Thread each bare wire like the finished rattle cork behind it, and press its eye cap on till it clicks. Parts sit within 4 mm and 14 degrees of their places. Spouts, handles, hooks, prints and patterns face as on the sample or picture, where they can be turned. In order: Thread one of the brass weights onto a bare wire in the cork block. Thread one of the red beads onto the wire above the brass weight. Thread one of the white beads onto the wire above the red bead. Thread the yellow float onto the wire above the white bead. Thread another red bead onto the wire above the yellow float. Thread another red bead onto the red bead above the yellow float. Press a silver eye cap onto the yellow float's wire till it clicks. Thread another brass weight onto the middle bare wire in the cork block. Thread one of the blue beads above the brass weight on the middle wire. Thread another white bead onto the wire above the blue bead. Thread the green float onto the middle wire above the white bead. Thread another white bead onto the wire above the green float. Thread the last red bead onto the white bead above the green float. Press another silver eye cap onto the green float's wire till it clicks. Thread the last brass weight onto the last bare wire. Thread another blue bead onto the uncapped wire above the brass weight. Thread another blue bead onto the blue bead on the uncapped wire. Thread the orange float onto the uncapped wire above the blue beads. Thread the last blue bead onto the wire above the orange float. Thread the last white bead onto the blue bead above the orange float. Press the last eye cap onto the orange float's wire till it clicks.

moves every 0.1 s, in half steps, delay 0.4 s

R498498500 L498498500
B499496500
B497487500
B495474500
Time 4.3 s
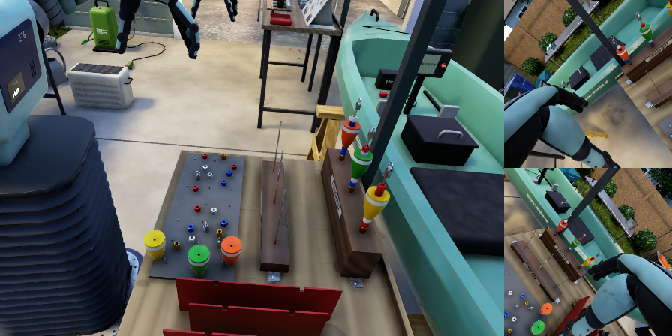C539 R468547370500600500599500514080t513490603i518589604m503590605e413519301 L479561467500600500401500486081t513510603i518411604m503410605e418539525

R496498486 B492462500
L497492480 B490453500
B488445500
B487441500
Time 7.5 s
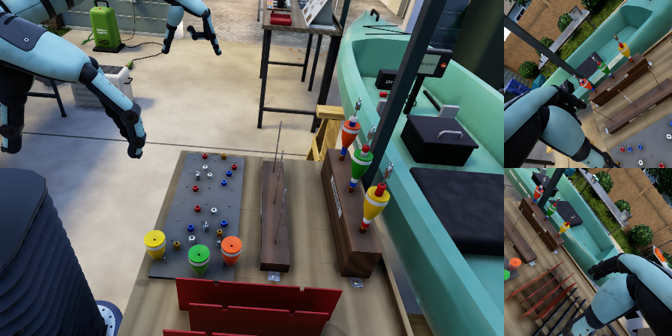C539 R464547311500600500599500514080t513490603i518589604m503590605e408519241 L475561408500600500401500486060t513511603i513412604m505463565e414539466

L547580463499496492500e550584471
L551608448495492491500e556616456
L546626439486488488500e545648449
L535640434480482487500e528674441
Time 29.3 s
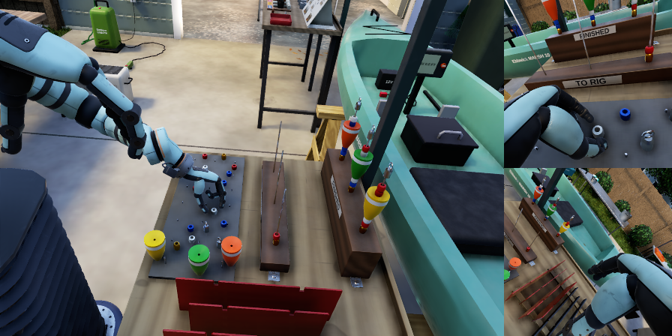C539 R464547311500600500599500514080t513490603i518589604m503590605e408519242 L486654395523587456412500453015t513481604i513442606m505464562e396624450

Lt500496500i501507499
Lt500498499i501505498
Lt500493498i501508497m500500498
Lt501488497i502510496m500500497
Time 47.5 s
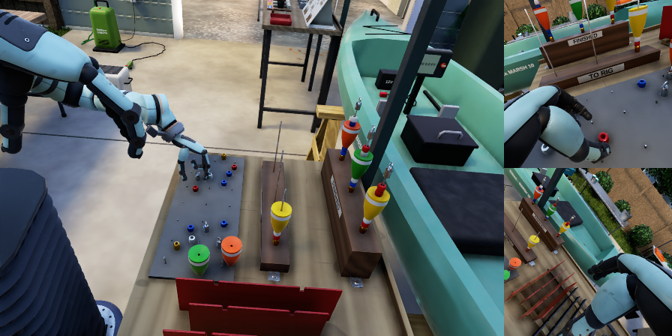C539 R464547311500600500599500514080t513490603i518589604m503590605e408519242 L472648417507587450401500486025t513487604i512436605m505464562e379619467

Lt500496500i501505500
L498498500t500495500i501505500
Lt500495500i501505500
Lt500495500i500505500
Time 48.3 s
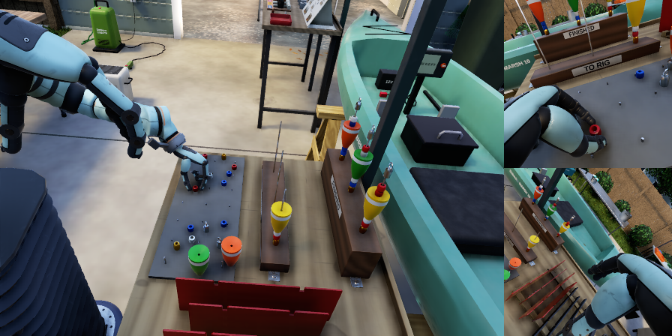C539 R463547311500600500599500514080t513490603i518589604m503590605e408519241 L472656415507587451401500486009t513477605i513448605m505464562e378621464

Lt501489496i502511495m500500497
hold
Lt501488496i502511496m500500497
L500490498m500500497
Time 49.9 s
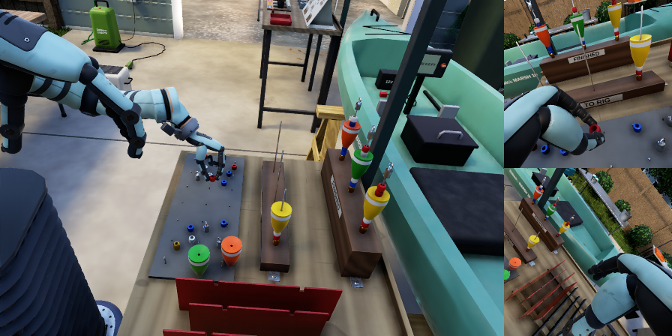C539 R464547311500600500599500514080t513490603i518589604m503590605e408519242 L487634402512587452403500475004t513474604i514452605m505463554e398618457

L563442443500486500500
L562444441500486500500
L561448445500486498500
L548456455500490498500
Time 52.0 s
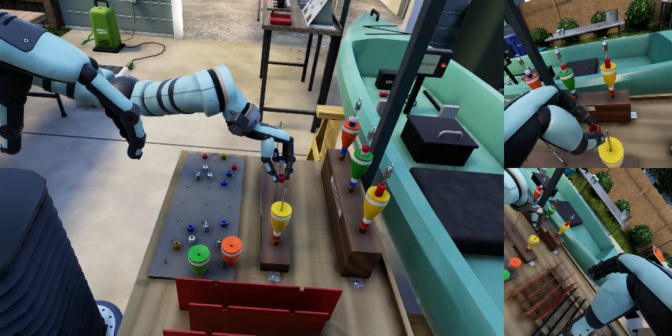C539 R464547311500600500599500514080t513490603i518589604m503590605e408519241 L521605372524587456412500453004t513474604i514452605m505462553e433595422

L498508498
L496512503
L496520503
L496530503
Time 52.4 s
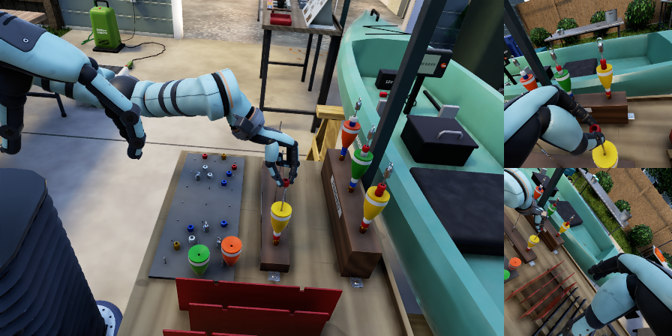C539 R464547311500600500599500514080t513490603i518589604m503590605e408519241 L523606369523587456412500453004t513474604i514452605m505462553e434593419

L496542503
L498550502
L498542500
L496528501
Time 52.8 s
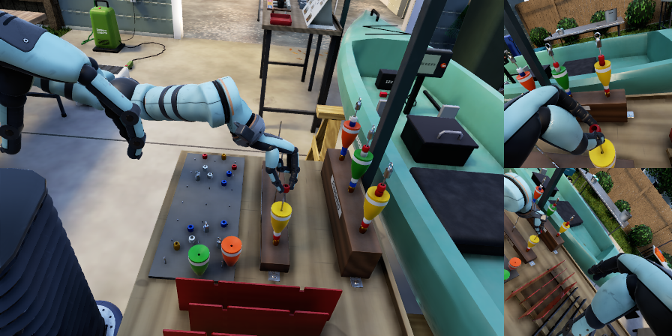C539 R463547311500600500599500514080t513490603i518589604m503590605e408519241 L523610369524587456412500453004t513474604i514452605m505462553e433595418

L496514503
L496504503
hold
hold
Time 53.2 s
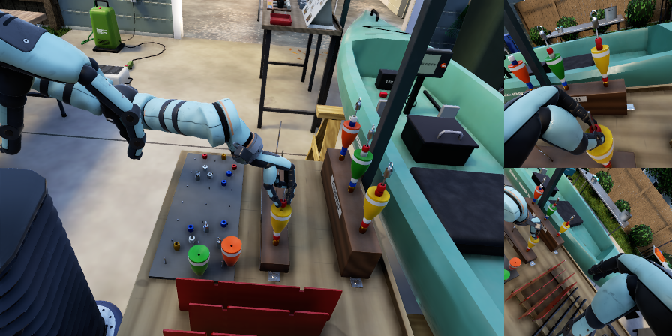C539 R464547311500600500599500514080t513490603i518589604m503590605e408519241 L523620369523587456412500453004t513474604i514452605m505462553e431599418

Lt502492498i501508498
L497496505t500497499i500503499
Lt500501500i500499500
Lt499501500
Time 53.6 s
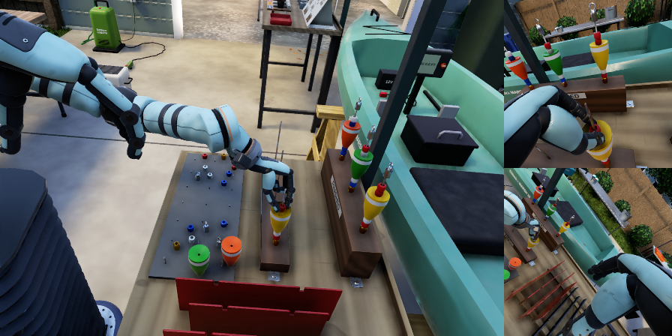C539 R463547311500600500599500514080t513490603i518589604m503590605e408519241 L523622369524586456412500453004t513473604i514452605m505462553e431600418

L496496503t499502500i500498500
L495494507t500503500i500498500
L490492512t500506500i500493500m500500501
L482490519t499511500i499487500m500500502
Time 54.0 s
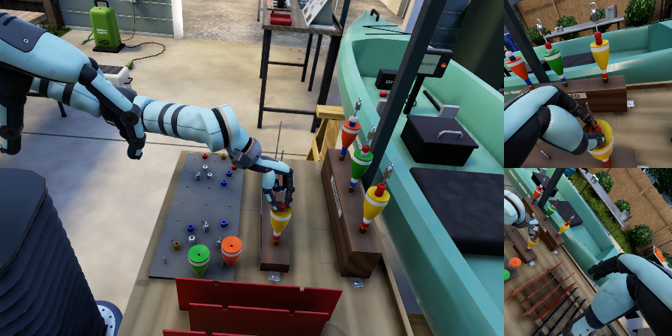C539 R464547311500600500599500514080t513490603i518589604m503590605e408519241 L523622369524587456412500453005t514474604i513451605m505462552e430600419

L475494534t499509500m500501506e487514536
L465502551t499505500m500500505
L458512573i500497500m500500505
L456522587m500500505
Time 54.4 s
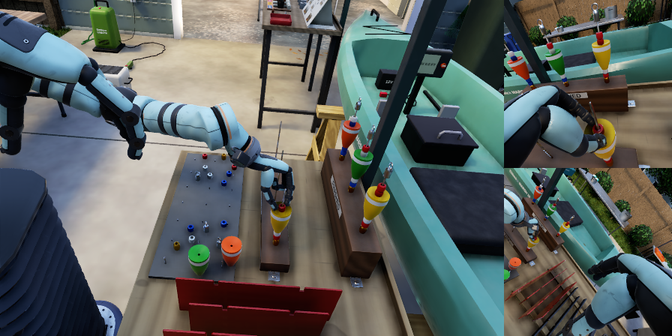C539 R464547310500600500599500514080t513490603i518589604m503590605e408519241 L522622370524587456412500453010t514478604i514448605m505462553e430601420

L457528593m500501504
L459530595
L461532596e448516572
L463534596e447508570
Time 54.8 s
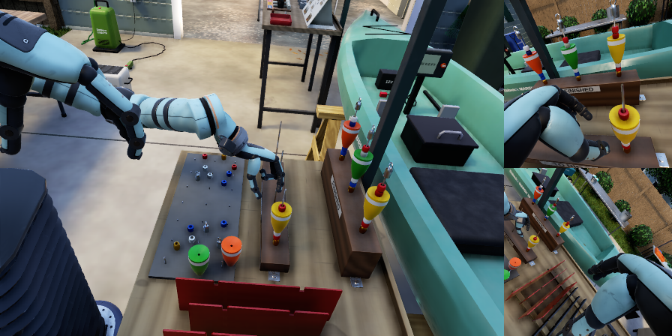C539 R464547311500600500599500514080t513490603i518589604m503590605e408519241 L515623381524586456412500453024t513486604i513436606m505463558e424607431

L465534598
L467534596
L467536596
L469536595
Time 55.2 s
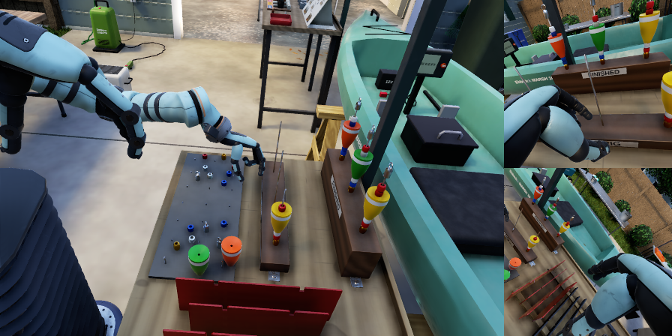C539 R463547311500600500599500514080t513490603i518589604m503590605e408519241 L506630402524586456412500453024t513486604i513436606m505464562e413613447

L471536591
L474536585
L481534563
L488526540
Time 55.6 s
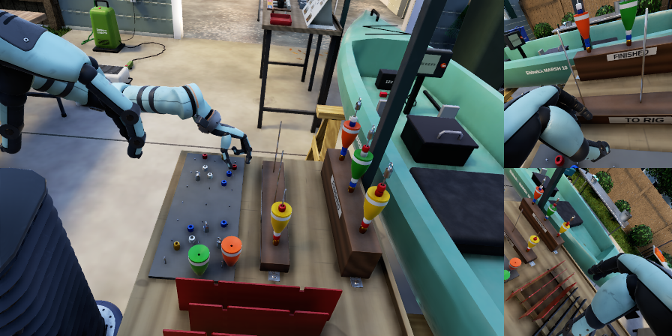C539 R463547311500600500599500514080t513490603i518589604m503590605e408519241 L500637421524586456412500453024t513486604i513436606m505464562e400614460

L493514521
hold
hold
hold
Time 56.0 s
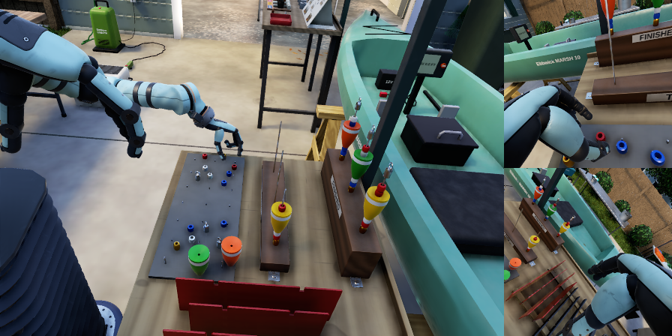C539 R463547311500600500599500514080t513490603i518589604m503590605e408519241 L494647441523586455412500453024t513486604i513436606m505464562e390613467

hold
hold
L499496496
hold
hold
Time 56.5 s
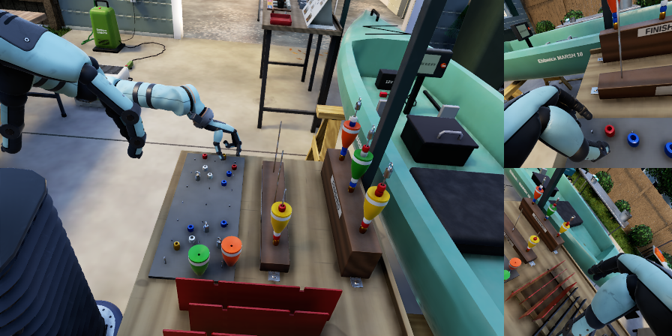C539 R463547311500600500599500514080t513490603i518589604m503590605e408519241 L493649444524586456412500453024t513486604i513436606m505464562e389613468

hold
L507508489t500495500i500505500
L516520482
L516522484t500495500i500506500
L510518488t500496500i500506500
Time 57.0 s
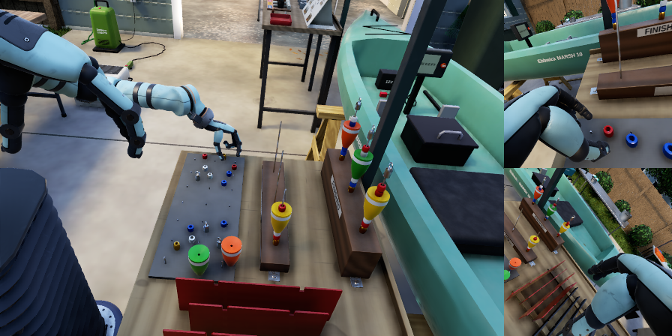C539 R463547311500600500599500514080t513490603i518589604m503590605e408519241 L494649444523586456412500453024t513486604i513436606m505464562e389613467

L503514492t500496500i500506500
L499508496t500496500i500506500
Lt500496500i500506500
Lt500496500i500506500
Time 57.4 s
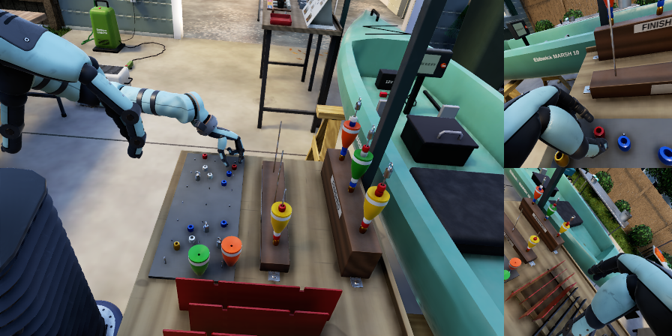C539 R463547311500600500599500514080t513490603i518589604m503590605e408519241 L496653441523586455412500453017t513482605i513441606m505464562e392615464

Lt500496500i501506500
Lt500495500i501507500
Lt500497499i501505498
Lt500493498i501508497m500500498
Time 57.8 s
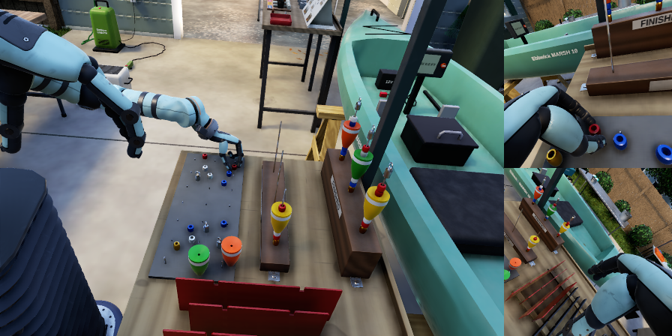C539 R463547311500600500599500514080t513490603i518589604m503590605e408519241 L497655440523586456412500453008t513477605i513449606m505464562e393616463

Lt501490496i502510495m500500497
Lt501489496
Lt501491498i501507498m500500497
L498490498i500505499m500500497
